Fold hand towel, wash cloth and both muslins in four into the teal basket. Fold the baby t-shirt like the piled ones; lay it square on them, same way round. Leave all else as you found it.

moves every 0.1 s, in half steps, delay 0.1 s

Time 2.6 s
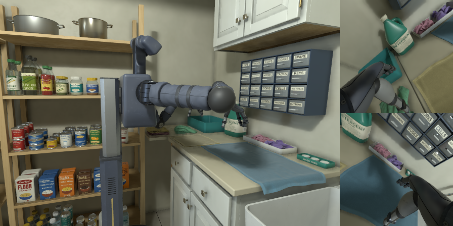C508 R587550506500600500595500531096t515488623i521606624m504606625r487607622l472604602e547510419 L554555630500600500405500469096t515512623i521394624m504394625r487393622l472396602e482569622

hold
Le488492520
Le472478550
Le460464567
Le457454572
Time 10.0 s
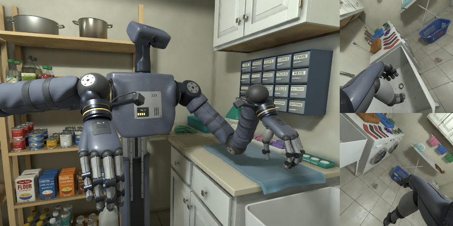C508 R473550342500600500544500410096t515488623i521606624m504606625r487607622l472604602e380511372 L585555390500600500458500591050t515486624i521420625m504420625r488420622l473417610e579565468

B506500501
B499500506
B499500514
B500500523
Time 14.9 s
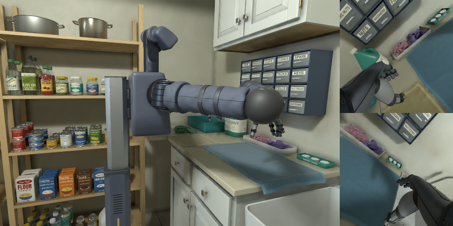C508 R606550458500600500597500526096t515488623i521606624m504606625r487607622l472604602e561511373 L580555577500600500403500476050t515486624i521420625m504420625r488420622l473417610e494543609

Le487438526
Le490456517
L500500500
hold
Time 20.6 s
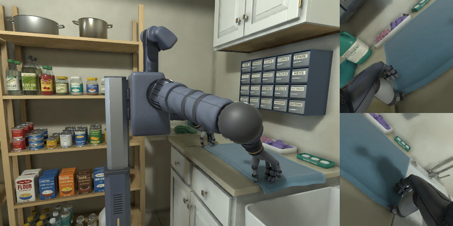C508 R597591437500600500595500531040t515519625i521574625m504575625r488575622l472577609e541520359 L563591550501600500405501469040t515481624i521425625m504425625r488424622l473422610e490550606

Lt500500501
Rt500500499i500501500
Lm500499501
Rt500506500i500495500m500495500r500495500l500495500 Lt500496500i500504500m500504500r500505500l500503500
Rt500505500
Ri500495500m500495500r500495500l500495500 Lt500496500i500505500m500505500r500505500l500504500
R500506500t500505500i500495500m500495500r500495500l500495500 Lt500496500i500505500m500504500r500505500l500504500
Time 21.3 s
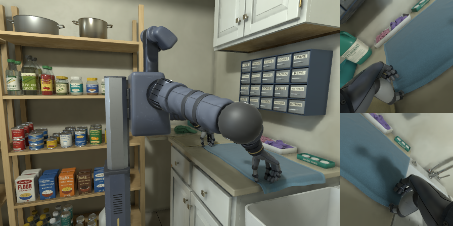C508 R597591437501600500595499531034t515522625i521571625m504571625r488572622l472574609e541520359 L563591550501600500405501469036t515479624i521428625m504428625r488428622l473425609e489550606

Ri500495500m500495500r500495500l500495500 Lt500496500m500504500r500505500l500504500
Rt500505500i500495500m500495500r500495500l500495500 Lt500496500i500505500m500504500r500505500l500504500
Rt500505500i500495500m500495500r500495500l500495500 Lt500496500i500505500m500504500r500505500l500505500
Rt500505500i500495500m500495500r500495500l500495500 Lt500495500i500505500m500504501r500505500l500505500
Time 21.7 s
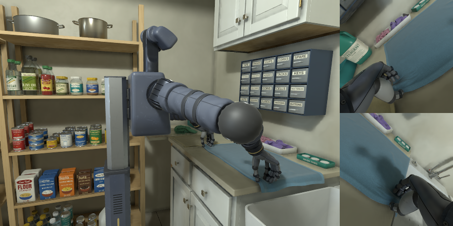C508 R597591437501600500595499531025t515526625i521566626m504566625r488566622l472568609e541520359 L563591550501600500405501469028t515476624i521432625m504432625r488434622l473429610e489550606

Rt500505500i500494500m500495500r500494500l501495500 Lt500495500i500505500m500504501r500505500l500506500
Rt500506500i500494500m500495500r500494500l501495500 Lt500495500i500505500m500504500r500505500l500506500
Rt500506500i500494500m500495500r500494500l500495500 Lt500495500i500505500m500505500r500505500l500506500
Rt500506500i500494500m500495500r500494500l500495500 Lt500495500i500506500m500505500r500505500l500506500
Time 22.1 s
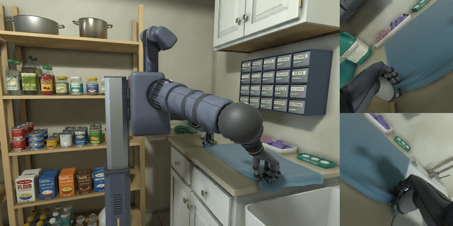C508 R597591437500600500595499531013t515531625i521560626m504560625r488559622l473561609e541520359 L563591550501600500405501469018t515471625i521438626m504437625r488440622l472436610e489550606

Rt500506500i500494500m500495500r500494500l500495500 Lt500494500i500506500m500504500r500505500l500506500
Rt500507499i500493499m500495500r500494500l500495500 Lt500494500i500506500m500505500r500505500l500506500
Rt500508499i500492499m500495500r500494500l500495500 Lt500494500i500506500r500505500l500506500
Rt500504499i500492498m500495500l500495500 Lt500494499i500507499m500504500r500506500l500506500
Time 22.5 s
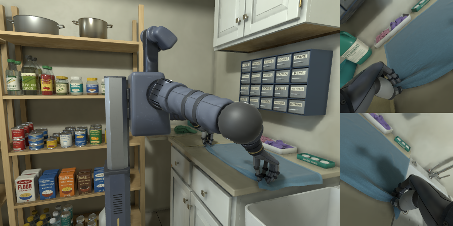C508 R597591438501600500595499531004t515536625i521554626m504554626r488551622l472555609e541520359 L563591550501600500405501469007t515466625i521444626m504443625r488447622l472444610e489550606

R500506500i500497499m500494500l500495500 Lt500493499i500507498m500505500l500505499
Rt500509498i499494498m500498499 Lt500497499m500505500
R500506498t501522493i498489496m500496497 Li500502499m500505500
Rt503534486i498483493m501493495 L500508500t500495499m500501500
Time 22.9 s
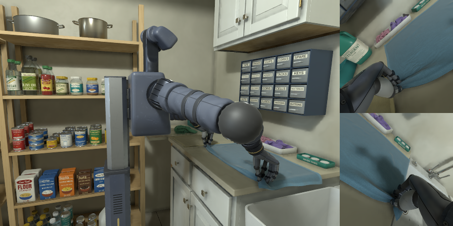C508 R597591438501600500595499531002t515534626i521551626m504550626r488547622l472549609e541520359 L563591550501600500405501469002t515465625i522448626m504447626r488452622l472451609e490550606

Rt504539482i498479491m501491495 Lt501485495i499507497m500503498
Lt503473490i498513495m501506497
Lt504463483i498519492m501509495
R502506500 Lt504465483
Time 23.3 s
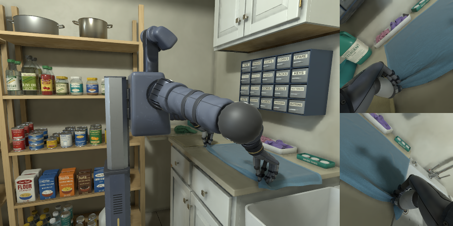C508 R597591437500600500595500531000t515537626i521551626m504551625r488547622l472548609e541520359 L563591550501600500405501469000t515463625i521448626m504448625r488453622l472451609e490550606

L498508502i499519491
Lt505465483
L500510502
L500510502
hold
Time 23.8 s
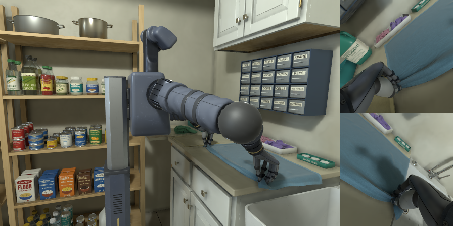C508 R597591437500600500595500531000t515537626i521551626m504551625r488547622l472548609e541520359 L563591550501600500405501469000t515462625i521447626m504448625r488453622l472451609e490550606

R502508500
L500508502
hold
hold
L500510502
R500506500
hold
Rt504537482 L500508502
R502508500
hold
hold
L500510502
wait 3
R502494500 L502496502
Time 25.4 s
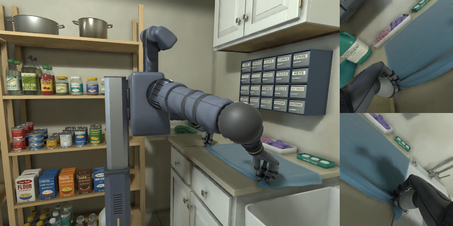C508 R597591437500600500595500531000t515538626i521551626m504551625r488547622l472548609e541520359 L563591550501600500405501469000t515462625i521447626m504448625r488453622l472451609e489550606

R506482499 L504482503
R508470501 L507470505
R508464503 L507462505
R510462503 L509462505
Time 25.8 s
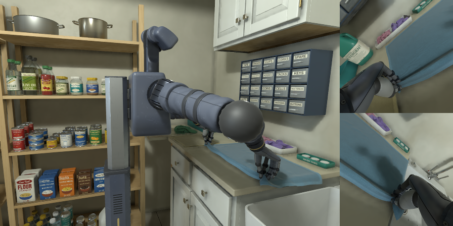C508 R598586438500600500595500531000t515538626i521551626m504551625r488547622l472548609e541519358 L564586550500600500405500469000t515462625i521447626m504448625r488453622l472451609e491549607

R514462502 L513464504
R517466504 L519464506
R521466505 L521464507
R525466507 L523464509
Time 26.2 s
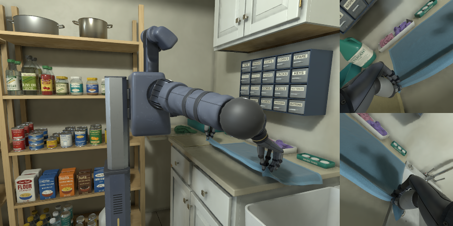C508 R601578439500600500595500531000t515538626i521551626m504551625r488547622l472548609e542517359 L567578551500600500405500469000t515462625i521447626m504448625r488453622l472451609e494547607

R527464509 L525466509
R530466510 L530468510
R532470510 L532468510
R535472510 L533470510
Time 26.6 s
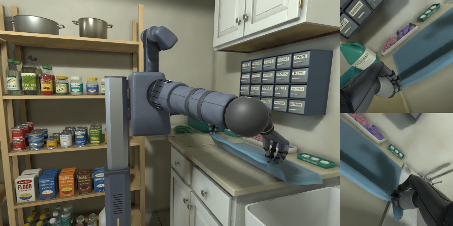C508 R607571441500600500595500531000t515538626i521551626m504551625r488547622l472548609e545516361 L573571553500600500405500469000t515462625i521447626m504448625r488453622l472451609e499544607

R537474509 L534474512
R536476512 L536478512
R536478512 L536480512e522484497
R534482512 L533482510
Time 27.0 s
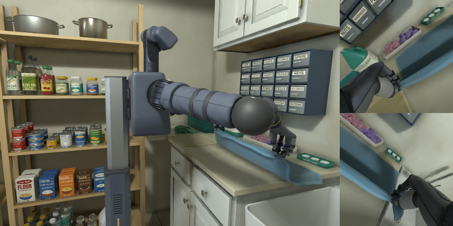C508 R615565443500600500595500531000t515538626i521551626m504551625r488547622l472548609e550516364 L581566556500600500405500469000t515462625i521447626m504448625r488453622l472451609e504542605

R530486510e520490516 L530484510
R519492506e511494509 L517492506
Re504496503
hold
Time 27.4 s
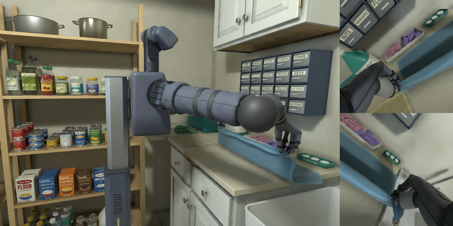C508 R620563445500600500595500531000t515538626i521551626m504551625r488547622l472548609e555515368 L586563557500600500405500469000t515462625i521447626m504448625r488453622l472451609e508539605

hold
hold
hold
hold
hold
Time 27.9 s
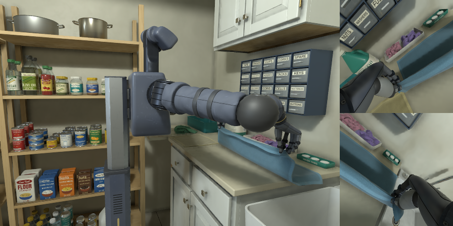C508 R620563445500600500595500531000t515538626i521551626m504551625r488547622l472548609e555515368 L586563557500600500405500469000t515462625i521447626m504448625r488453622l472451609e507540605

hold
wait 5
R510500503500500502500 L509500505498500502500
R521500505499498504500 L521500507499500504500
R527502509497498506500 L530502510499500506500
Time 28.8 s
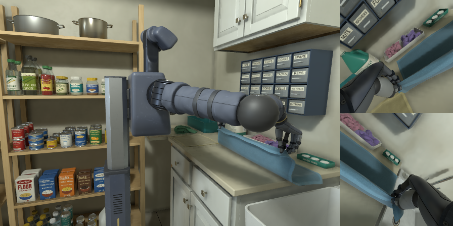C508 R621563445499600500595501531000t515538626i521551626m504551625r488547622l472548609e555515368 L587563558499600499405499469000t515462625i521447626m504448625r488453622l472451609e508540605

R532504510499500506500 L532504510499500506500
R532504510499502504500 L532506510499500506500
R530504510499500504500 L530506510499500504500
R532506510497500506500 L532506510499500504500
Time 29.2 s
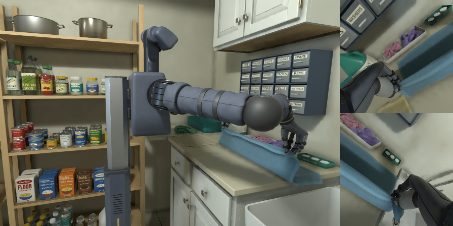C508 R628564447495600499595505531000t515538626i521551626m504551625r488547622l472548609e560516373 L593564560494600498405494469000t515462625i521447626m504448625r488453622l472451609e512539602

R533510510497500506500 L532508510497500506500
R534512512497500506500 L533510510497500508500
R534512512499500506500 L533512510499500506500
R533514510499500506500 L533514510499500506500
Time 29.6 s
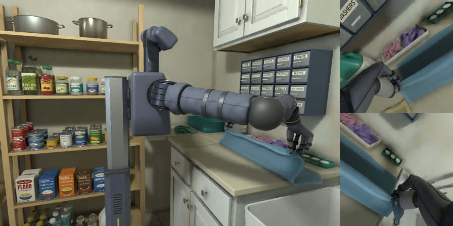C508 R635566450489599496594511531000t515538626i521551626m504551625r488547622l472548609e565517380 L600566562489599496406488469000t515462625i521447626m504448625r488453622l472451609e517539599

R533518510497500506500 L533518510499500506500
R532522512497500506500 L533520510499500506500
R532524512499500506500 L532524510497500506500
R532526510499500506500 L531526508497500504500
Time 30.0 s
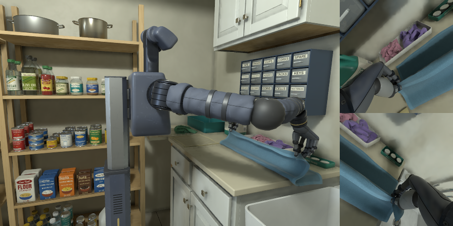C508 R642570452484599495594517531000t515538626i521551626m504551625r488547622l472548609e570518387 L607570564484599495406483469000t515462625i521447626m504448625r488453622l472451609e522539595

R529524508497500504500 L529526508499500504500
R527524509497500504500 L527524509499500504500
R527526509499500504500 L525524509499500504500
R525526507 L523526507499500504500
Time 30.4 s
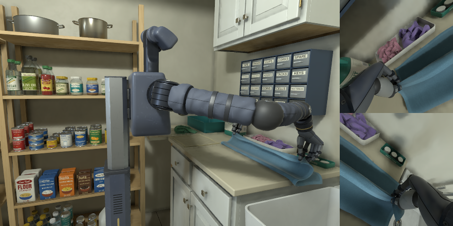C508 R648576454480598493593521531000t515538626i521551626m504551625r488547622l472548609e574520396 L614576566480598493407479470000t515462625i521447626m504448625r488453622l472451609e526539591

R521526507498500502500 L521528505
R519528506499500504500 L519528506500500502500
R519528506 L519528506500500504500
R517526506 L517526506
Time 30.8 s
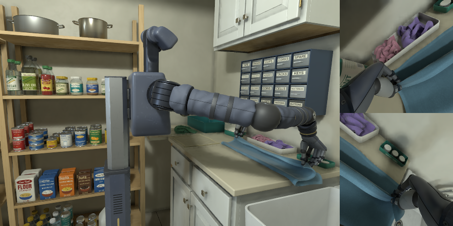C508 R653582455477597493592524530000t515538626i521551626m504551625r488547622l472548609e577523403 L618582567477597492408476470000t515462625i521447626m504448625r488453622l472451609e529539587

R515524506498500502500 L517526504498500502500
R513524504 L513524504
R510522503 L511520505
R506514501 L506512503
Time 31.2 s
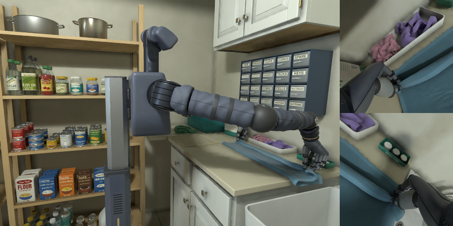C508 R656587456476597492592526530000t515538626i521551626m504551625r488547622l472548609e578525410 L622587568476597492408474470000t515462625i521447626m504448625r488453622l472451609e532540583

R502504502500500500500 L502504500
hold
R498498500 L498500500
L498500502500500502500
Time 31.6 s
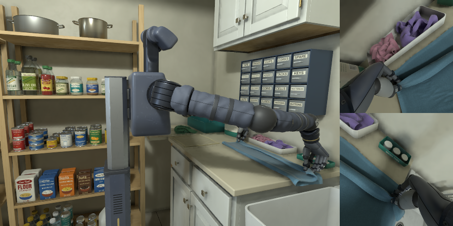C508 R657588457476597492592526530000t515538626i521551626m504551625r488547622l472548609e578526411 L622588568476597492408475470000t515462625i521447626m504448625r488453622l472451609e532540582

L500500500
hold
Rl500501500 Lt504466484
R502498500t503526488i499488494m500497497r499505500l499505501 L500498500t503476490i499511495m500502498r499495500l499495501
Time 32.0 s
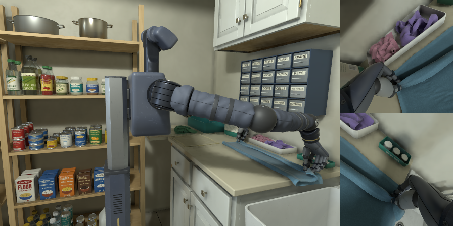C508 R656588457476597492592526530000t515538626i521551626m504551625r488547622l472548609e578526411 L622589568475597492408474470000t515462625i521447626m504448625r488453622l472451609e533540582

R504498501t501505496i500506500m500509499r500512500l499514501 L502498502t501497497i500493500m500492500r500490500l499487501
Rt500489499i499515500m500513500r499520500l500520500 L504496501t500512499i500486500m500486500r500483500l500481501
R502498502t500485499i499516500m500513500r500516500 L504496501t500515500i500485500m500485500l501487500
R504496500t500484501i499514499m500512501r500510500l501508499 L504496500t500515501i500489499m500489500l501493499
